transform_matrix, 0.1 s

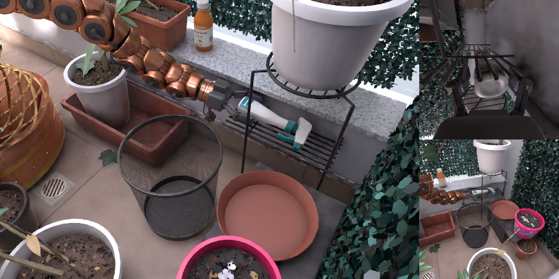R 899 -273 289, 83 -53 -16, 53 85 -6, 78. Camera 651 -895 919, 12 65 -75, 98 -20 -1
matrix: -0.171 0.530 0.831 0.899 0.033 0.846 -0.533 -0.273 -0.985 -0.063 -0.162 0.289; gripper: 0.078

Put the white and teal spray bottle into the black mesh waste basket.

gripper: 0.038
